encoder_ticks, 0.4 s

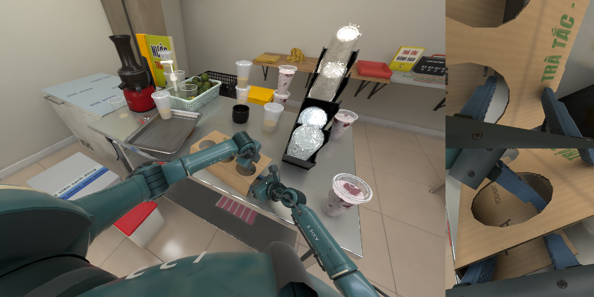R joints 23 9 -38 75 -121 34 -45, 539 48 17, 49 74 -45, 83 -55 0, 57. L joints 50 14 -57 72 -147 66 115, 615 52 60, 50 -18 -85, 78 -32 53, 60. Torso joints 440. Base. Head 18 42. Camera 106 25 575, 71 23 -67, 31 -95 0
2306,2146,1619,2900,672,2436,1538,57,2612,2211,1399,2871,372,2794,3358,60,440,0,0,2048,2254,2527

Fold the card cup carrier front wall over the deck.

2307,2140,1611,2875,650,2446,1549,58,2575,2223,1405,2886,298,2667,3384,47,439,0,0,2048,2253,2527
